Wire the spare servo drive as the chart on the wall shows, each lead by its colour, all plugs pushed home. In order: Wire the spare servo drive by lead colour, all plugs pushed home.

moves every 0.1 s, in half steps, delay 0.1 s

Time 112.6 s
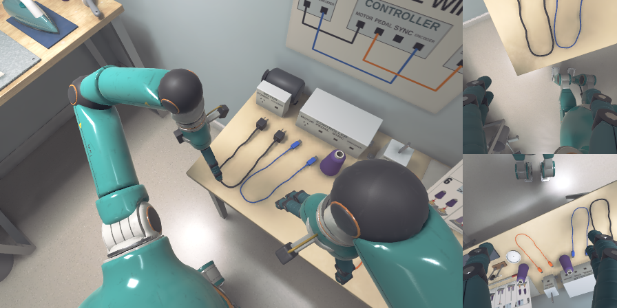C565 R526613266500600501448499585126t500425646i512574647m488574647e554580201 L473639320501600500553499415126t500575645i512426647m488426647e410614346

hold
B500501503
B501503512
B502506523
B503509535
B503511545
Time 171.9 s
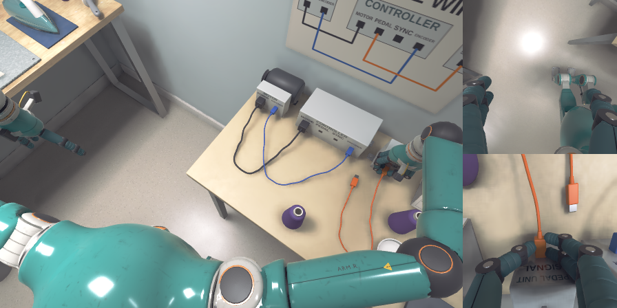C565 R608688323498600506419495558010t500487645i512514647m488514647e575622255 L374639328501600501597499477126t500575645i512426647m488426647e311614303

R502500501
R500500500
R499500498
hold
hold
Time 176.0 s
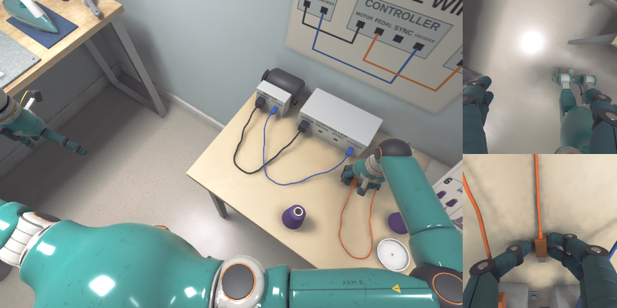C565 R587697317503600504414500551023t500480646i512520647m488520646e575620244 L374639328501600500597499477126t500575645i512426647m488426647e311614303

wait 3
Rt500505500i500496500m500496500
Ri500495500
Rt500505500i500495500m500495500
Rt500505500i500495500m500495500
Rt500505500i500495500m500495500
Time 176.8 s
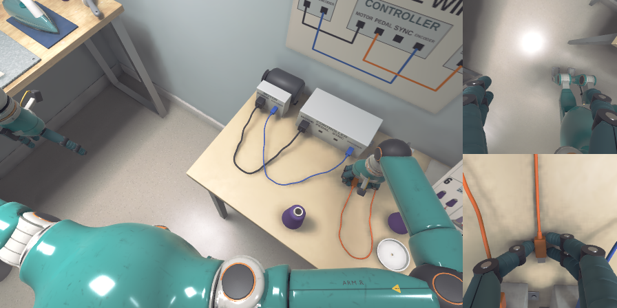C565 R587697317503600504414500551015t500484646i512516647m488516646e575620243 L374639328501600500597499477126t500575645i512426647m488426647e311614303

Rt500501500i500499500m500499500
Rt500510496i500493497m500493497
Rt500519490i500486493m500486494
Rt500525486i500480491m500481491
hold
Rm500481492
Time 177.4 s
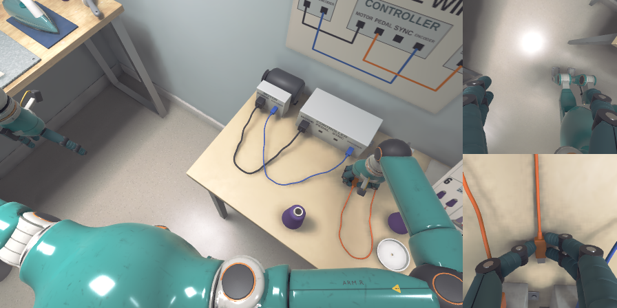C565 R587697317503600504414500551010t500487645i512514646m488514646e575620243 L374639328501600500597499477126t500575645i512426647m488426647e311614303

Rt500523488
Ri500480491
R500498500
R500482500
R498464501
R493442506502502499500
R485428515
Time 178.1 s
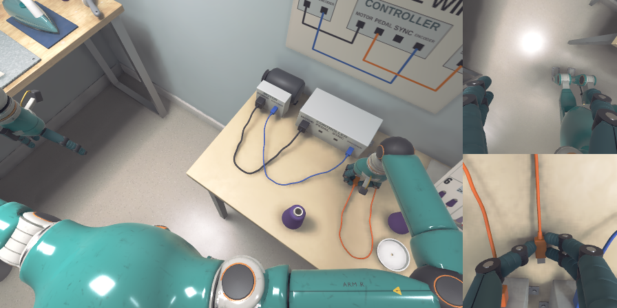C565 R587693317503600504414500551010t500487645i512514646m488514646e575619243 L374639328501600500597499477126t500575645i512426647m488426647e311614303

R466432535501504502500
R449448554
R439472563501504502500e497498557
R432488569502504501500
R430496570503504503500
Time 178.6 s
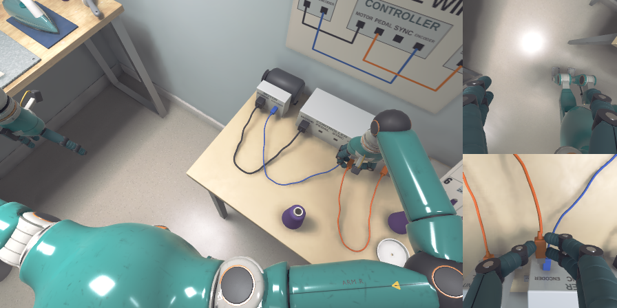C565 R576678328502600505415499553010t500487645i512514646m488514646e574618250 L374639328501600500597499477126t500575645i512426647m488426647e312614303

R432502569501504504500
R436508568501504502500
R443516562502504501500
R463530546502504501500
R485540529
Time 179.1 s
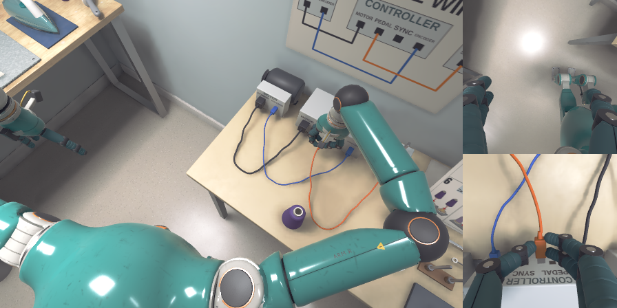C565 R558679346500600507418496557010t500487645i512514646m488514646e571620269 L374639328501600500597499477126t500575645i512426647m488426647e312614303

R496536516
R500528506
hold
R502504501
hold
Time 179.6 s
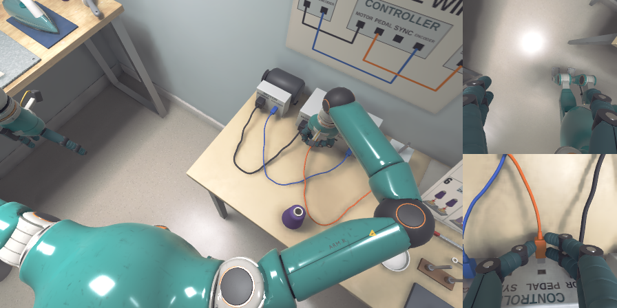C565 R557687351499600507418496557010t500487645i512514646m488514646e570623273 L374639328501600500597499477126t500575645i512426647m488426647e311614303

R500500500
hold
hold
R505500509501504502500e496494507
R509502518501508502500
R512500520
